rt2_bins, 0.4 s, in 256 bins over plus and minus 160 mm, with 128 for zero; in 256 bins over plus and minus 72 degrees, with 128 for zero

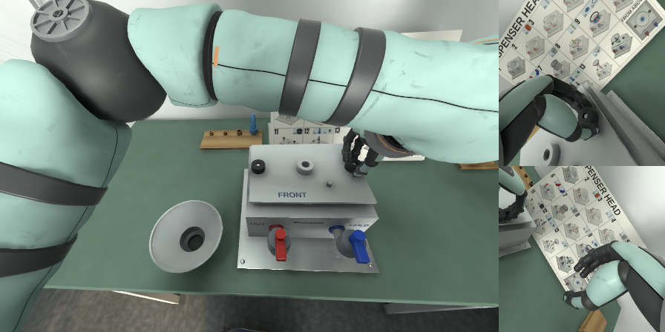R 530 -310 221, 0 0 -100, 91 42 0, 31, tips 13 17 104, 20 61 105, 6 61 105. L 504 -132 134, 0 -1 -100, -100 -9 0, 23, tips 12 -21 105, 20 -56 106, 5 -57 106. Base. Camera 259 12 388, 65 14 -75, 15 -99 -6

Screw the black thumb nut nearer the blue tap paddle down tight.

0 128 128 128 128 128 128 157 128 128 128 128 128 128 128 128 128 128 129 128 129 128 91 236 128 127 127 127 130 128 128 130 127 128 128 128
